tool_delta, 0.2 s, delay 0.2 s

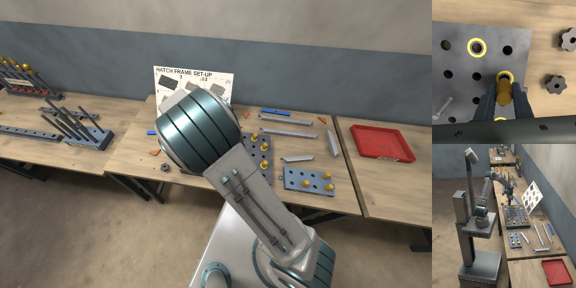R -119 627 395, 0 100 0, -100 0 0, 23. Base. Head 26 56. Camera 725, 0 83 56, 100 0 0

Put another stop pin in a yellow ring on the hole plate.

R501500502500500500477
